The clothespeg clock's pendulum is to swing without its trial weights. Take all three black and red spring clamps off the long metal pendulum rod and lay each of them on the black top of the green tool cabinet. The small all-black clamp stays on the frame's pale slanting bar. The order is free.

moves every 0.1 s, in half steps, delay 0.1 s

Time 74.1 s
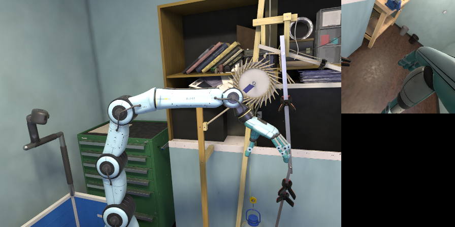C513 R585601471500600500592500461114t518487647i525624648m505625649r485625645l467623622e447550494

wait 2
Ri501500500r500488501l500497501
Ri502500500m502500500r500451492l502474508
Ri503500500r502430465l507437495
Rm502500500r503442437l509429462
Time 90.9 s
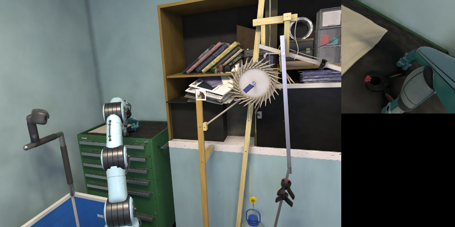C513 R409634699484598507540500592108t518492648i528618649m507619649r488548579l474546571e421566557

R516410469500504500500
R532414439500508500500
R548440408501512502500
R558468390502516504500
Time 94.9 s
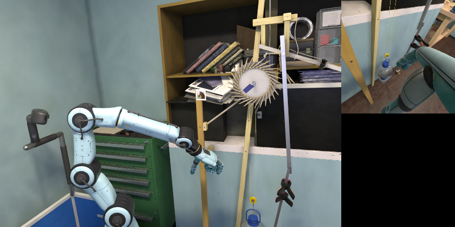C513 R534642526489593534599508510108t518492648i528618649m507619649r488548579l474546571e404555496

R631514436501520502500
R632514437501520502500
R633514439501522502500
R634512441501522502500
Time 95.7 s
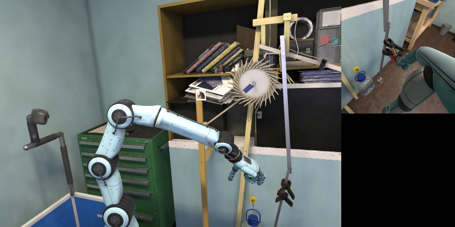C513 R577646506493593537598512487108t518492648i528618649m507619649r488548579l474546571e446554495

R633512444501522502500
R633510444501522502500
R636512449501520502500
R637514460501520502500
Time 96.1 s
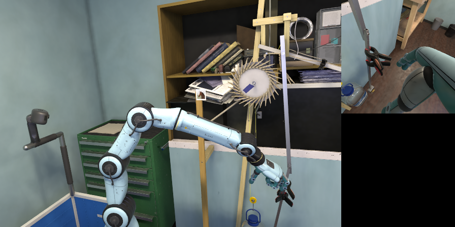C513 R599648497496592539596515475108t518492648i528618649m507619649r488548579l474546571e466559492

R630522490501520502500
R616528524500520500500
R587530552500518500500
R560526561502514499500
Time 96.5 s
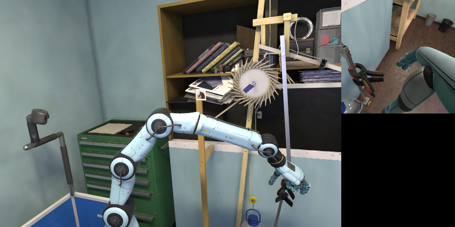C513 R619652495498592540592517465108t518492648i528618649m507619649r488548579l474546571e484566490

R533518546
R515510526
R505504511499502498500
R502500504
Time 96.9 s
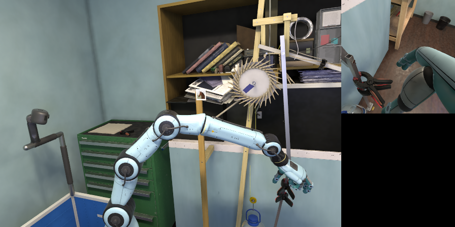C513 R625654502500592540590517461108t518492648i528618649m507619649r488548579l474546571e491569493

hold
hold
R499520507t500504500i500497500m500496500
R499542516t500506500i500496500m500495500
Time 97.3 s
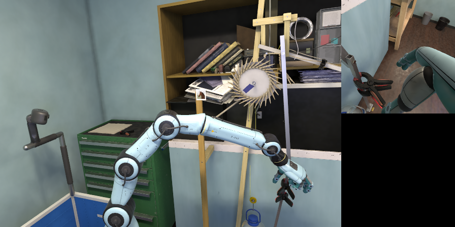C513 R625654503501592540590516461108t518493648i528618649m507618649r488548579l474546571e490569494

R497564526i500496500m500495500
R498572530t500505500i500496500m500495500
R498566528t500506500i500496500m500495500
R498556523t500506500i500496500m500495500
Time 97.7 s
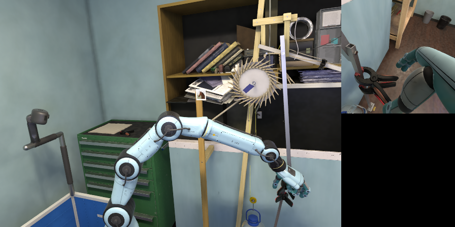C513 R625664507501592540590517461094t518500648i528612649m507612649r488548579l474546571e492571495

R498534514t500505500i500496500m500495500
R498516505t500505500i500496500m500495500
Rt500505500i500496500m500495500
Rt500505500i500496500m500495500
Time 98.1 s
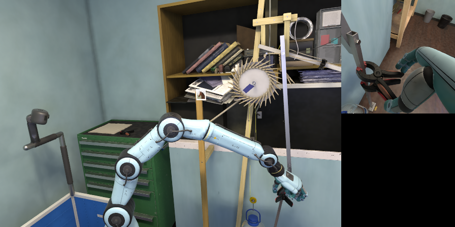C513 R625670509501592540590516461081t518507648i528607649m507605649r488548579l474546571e494573496

R500500500t500505500i500496500m500495500
Rt500499500i500496500m500495500
Ri500496500m500495500
Ri500496500m500495500
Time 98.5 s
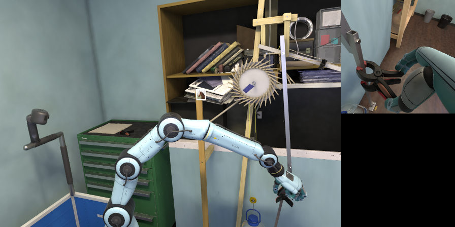C513 R625670509501592540590516460074t518508648i528602649m507599649r488548579l474546571e494573496

Ri500496500m500499500
Ri500495500m500501500
Ri501495500
Ri501495500
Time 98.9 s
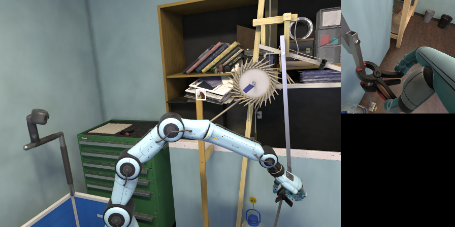C513 R625670509501592540590516461073t518507648i528596649m507598649r488548579l474546571e494573496

Ri500495500
Ri500495500
Ri500494500
Rt500514500i499495499m500494499r500500498l501500499
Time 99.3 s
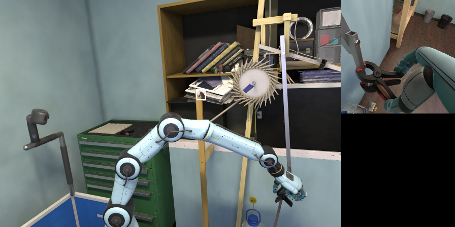C513 R625670509501592540590516460070t518506648i528591649m507598649r488548579l474546571e494573496

Rt501528498i499490498m500488498r500500496l501501497
Rt502538495i498485497m500484497
Ri498484497r500500496l501501497
Rt502536494i498481496m500483496r500500497l501501497
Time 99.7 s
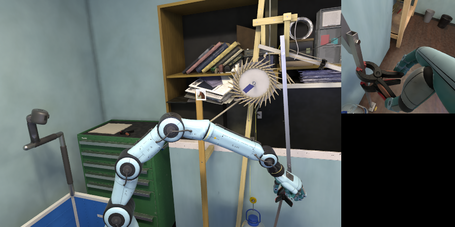C513 R625670509501592540590516460065t518511648i529591649m507596649r488548575l475547568e494573496

Rr500500497
Rr500500497l500500497
Rr500501497l500500497
hold
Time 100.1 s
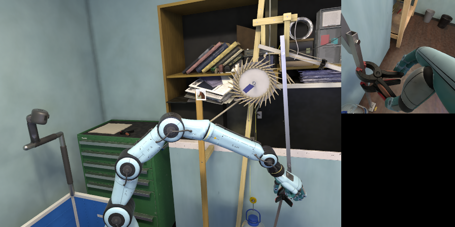C513 R625670509501592540590516460064t518511648i529591649m507596649r489548571l475548564e494573496

R497498495r500501497l500501498
R493498486
R488496472
R484496463r499502499l500501499
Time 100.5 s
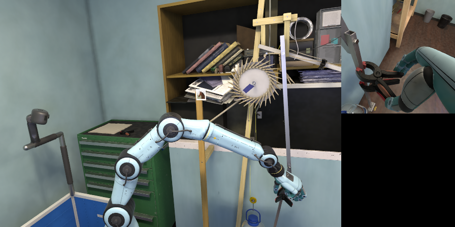C513 R624670508501592540590516460064t518511648i529591649m507596649r489549568l474549562e494573496

R471492452
R449490440
R422484448499496498500r500501499
R395476470499488498500
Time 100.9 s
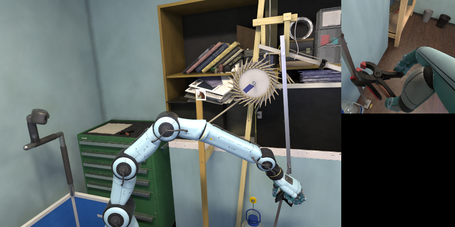C513 R618669499501592540590516460065t518510648i529591649m507596649r488550567l474550561e490571493

R375472501498482496500
R367472521499480498500
R363470531499480498500
R362472534497480499500
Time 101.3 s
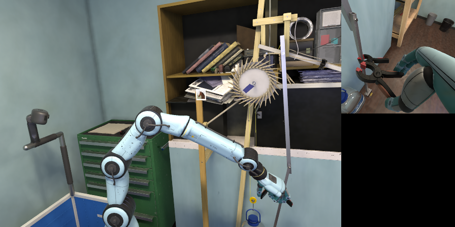C513 R598665499500592539594514469065t518510648i529591649m507596649r488551567l474550561e473563492

R362470537497478499500
R363470540497478499500
R364470542499478498500
R365470544499478498500
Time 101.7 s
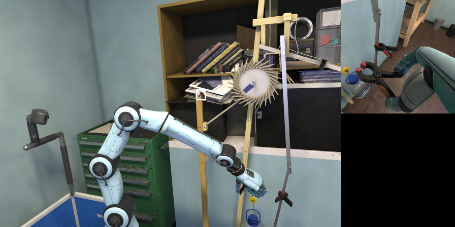C513 R575660505497593537597512480065t518510648i529591649m507596649r488551567l474550561e452557494

R368468545499478498500
R368468549499478498500
R369468551499478498500
R369468555497478499500
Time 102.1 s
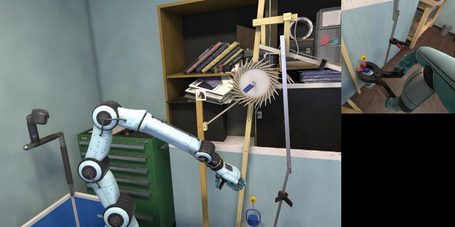C513 R553655513495593536599509491065t518510648i529591649m507596649r488551567l474550561e430555497

R370466557498480501500
R372466561498480501500
R375464563499478498500
R377464567499478498500
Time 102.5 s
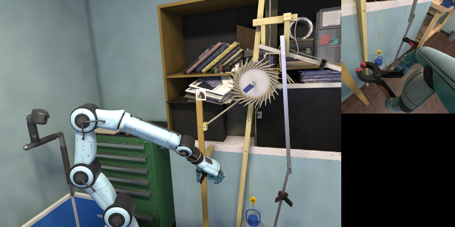C513 R531650522492594534600508502065t518510648i529591649m507596649r488551567l474550561e407556497

R379464571499478498500
R382462576500478500500
R383462580500478500500
R388462584500478500500
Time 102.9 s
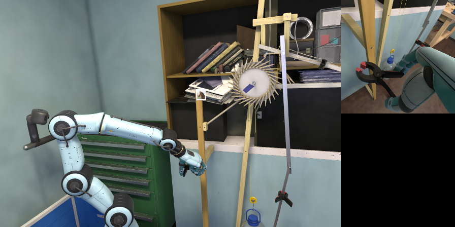C513 R511644534490594531599506514065t518510648i529591649m507596649r488551567l474550561e386560491

R391462587499480498500
R396462591499480498500
R401462593499480498500
R409462595500480500500
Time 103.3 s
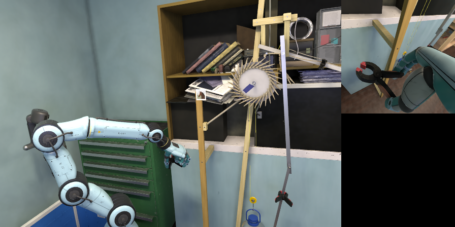C513 R493638548488595529597504525065t518510648i529591649m507596649r488551567l474550561e376565474

R413462598500480500500
R419462602500480500500
R422464607501480497500
R425464612501480497500
